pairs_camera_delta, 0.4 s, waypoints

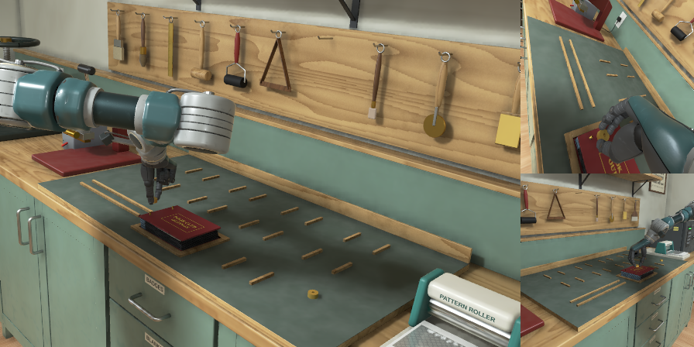R -270 57 1404, -7 94 33, 6 -32 94, 13, tips 15 30 125, 24 58 125, 6 58 125, -10 42 56, -22 42 51. Base. Camera 612, 6 -95 -31

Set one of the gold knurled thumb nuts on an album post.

position x=-3 y=+3 z=+4 rotation rx=+0.1 ry=+0.0 rz=+0.0 grip=-13 thumb thumb_x=+1 thumb_y=+14 thumb_z=-4 index index_x=-1 index_y=-7 index_z=-2 middle middle_x=+0 middle_y=-7 middle_z=-3 ring ring_x=+0 ring_y=+0 ring_z=+0 little little_x=+0 little_y=+0 little_z=+0 | base forward=+0 left=+0 turn_left=+0.0
